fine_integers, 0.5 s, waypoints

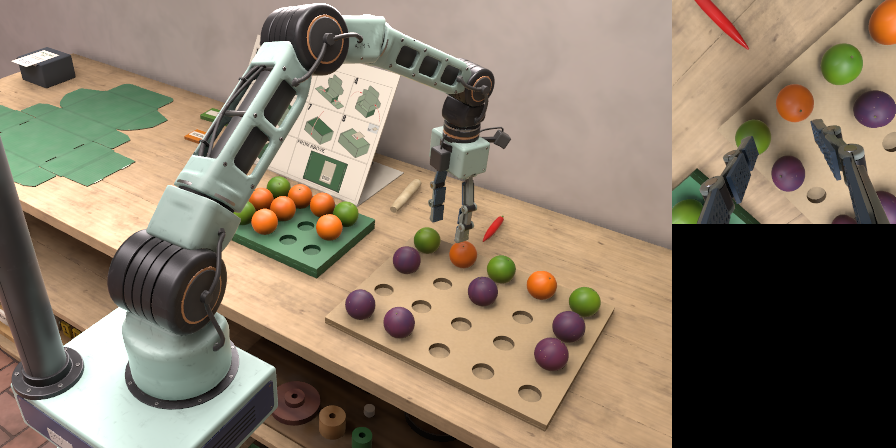R 623 -106 107, -1 1 -100, -45 -89 0, 67. Base. Camera -401 -537 842, 69 46 -56, 56 -83 0
62264,-10609,10743,-30511,7280,175,6669,0,0,0

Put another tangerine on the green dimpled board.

63141,-13679,9314,-30264,8433,99,6670,-3,-2,0
